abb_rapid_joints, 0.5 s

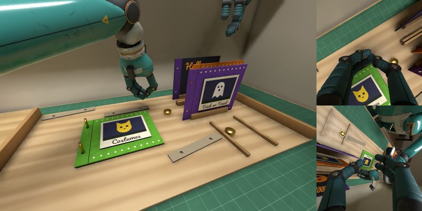R joints 81 67 -54 63 -49 113 80, 466 -292 262, -42 57 -70, -41 57 71, 26, tips 0 -22 145, 12 21 146, -12 21 146. L joints 74 7 -45 66 -141 80 -65, 578 -109 66, 35 -23 -91, -54 -84 0, 0, tips 0 5 145, 12 -3 146, -12 -3 146. Torso joints 470. Base. Head -19 30. Camera 193 -29 245, 82 -28 -50, -32 -95 0
T_ROB_R: MoveAbsJ [81.2,67.1,-53.7,62.9,-49.2,112.6,80.0], vmax, fine, tool0;
T_ROB_R: g_MoveTo 25.8;
T_ROB_R: Set_thumb [0.0,-22.2,145.0];
T_ROB_R: Set_index [11.5,20.7,146.4];
T_ROB_R: Set_middle [-11.5,20.8,146.4];
T_ROB_L: MoveAbsJ [74.3,7.0,-44.5,66.0,-141.4,80.4,-64.5], vmax, fine, tool0;
T_ROB_L: g_MoveTo 0.0;
T_ROB_L: Set_thumb [0.0,4.9,144.5];
T_ROB_L: Set_index [11.5,-3.4,146.2];
T_ROB_L: Set_middle [-11.5,-3.4,146.0];
Set_torso [470.1];
Set_base [0.0,0.0,0.0];
Set_head [-18.6,30.1];

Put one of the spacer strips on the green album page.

T_ROB_R: g_MoveTo 25.6;
T_ROB_R: Set_thumb [0.0,-22.0,144.7];
T_ROB_R: Set_index [11.5,20.8,146.3];
T_ROB_R: Set_middle [-11.5,20.3,146.3];
T_ROB_L: MoveAbsJ [72.0,6.8,-46.3,64.2,-142.4,76.7,-64.7], vmax, fine, tool0;
T_ROB_L: Set_thumb [0.0,2.5,143.6];
T_ROB_L: Set_index [11.5,-2.2,145.8];
T_ROB_L: Set_middle [-11.5,-1.5,145.1];
